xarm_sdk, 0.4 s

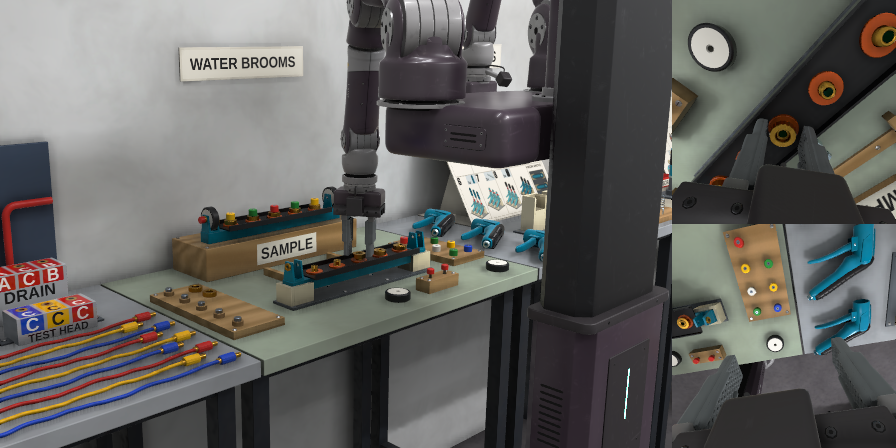R 377 -357 1076, 0 0 -100, 0 -100 0, 94. L 384 -6 877, 1 0 -100, 85 53 0, 34. Base. Camera -739 1107 1298, 71 -66 -23, -68 -73 0
right.set_servo_cartesian([376.8, -357.0, 1075.8, -179.9, 0.1, 0.0])
right.set_gripper_position(850)
left.set_servo_cartesian([384.0, -5.6, 877.2, 179.8, 0.5, 121.7])
left.set_gripper_position(308)
base.move(0.0, 0.0, 0.0)

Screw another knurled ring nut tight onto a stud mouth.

left.set_servo_cartesian([384.1, -6.1, 877.0, 179.7, 0.6, 133.5])
base.move(0.1, 0.0, 0.0)
